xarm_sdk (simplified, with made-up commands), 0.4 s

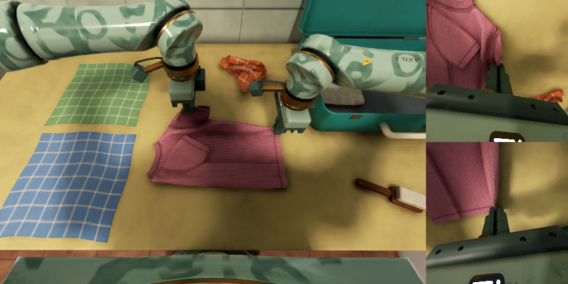R 466 -172 820, 5 0 -100, 100 0 5, 3. L 506 61 860, 6 -1 -100, 100 -1 6, 4. Base. Head 0 60. Camera 185 0 1238, 50 0 -87, 0 -100 0
right.set_servo_cartesian([466.2, -171.6, 819.7, 177.0, 0.1, 90.2])
right.set_gripper_position(26)
left.set_servo_cartesian([505.8, 61.2, 860.1, 176.6, 0.5, 89.4])
left.set_gripper_position(29)
base.move(0.0, 0.0, 0.0)
head.move(0.1, 60.1)

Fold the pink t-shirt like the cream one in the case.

right.set_servo_cartesian([452.1, -171.8, 829.8, 172.9, 0.1, 90.1])
right.set_gripper_position(38)
left.set_servo_cartesian([475.4, 62.7, 878.4, 172.6, 0.3, 89.3])
left.set_gripper_position(49)
